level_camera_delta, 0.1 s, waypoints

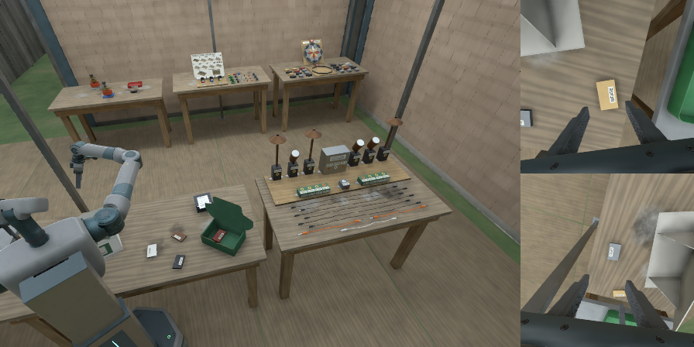R -1171 1148 1266, -35 93 -15, 39 0 -92, 72. L -1464 1341 1013, 0 100 0, -82 0 -57, 72. Base. Camera 1474, -1 65 76, 100 1 0

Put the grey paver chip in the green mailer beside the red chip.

R488552488500501500500 L501529500 B500500501
